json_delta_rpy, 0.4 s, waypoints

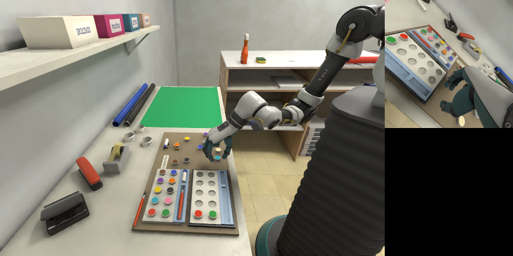R 422 -343 916, 1 0 -100, 87 -49 1, 32, tips 15 23 124, 24 70 126, 6 70 126, -10 40 66, -21 39 59. Base. Camera 820 43 1374, -50 -69 -52, -80 60 -1

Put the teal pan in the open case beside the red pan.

{"arm": {"position": {"x": -31.5, "y": -30.6, "z": -16.2}, "rotation": {"roll": -0.2, "pitch": 0.0, "yaw": -10.2}, "grip": 0.34, "thumb": {"thumb_x": 0.2, "thumb_y": -0.7, "thumb_z": 0.1}, "index": {"index_x": 0.0, "index_y": -0.1, "index_z": 0.0}, "middle": {"middle_x": 0.0, "middle_y": -0.5, "middle_z": 0.1}, "ring": {"ring_x": -0.1, "ring_y": 0.6, "ring_z": -0.8}, "little": {"little_x": 0.3, "little_y": 0.0, "little_z": 0.0}}}
